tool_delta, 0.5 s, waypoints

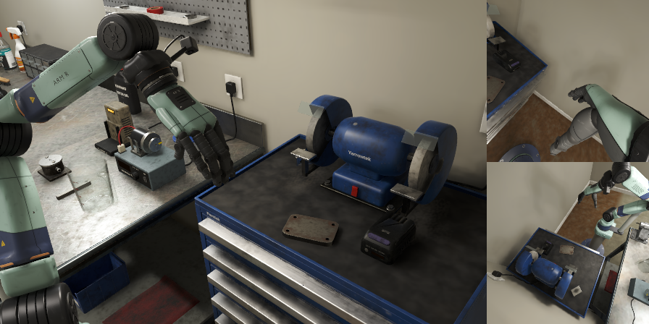R -101 376 646, 0 100 0, 77 0 -64, 96, tips 15 -12 123, 21 106 124, 4 106 125, -13 107 122, -28 104 102. Camera 679, -4 51 86, 100 8 0

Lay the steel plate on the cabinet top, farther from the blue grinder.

R593519578499500427500
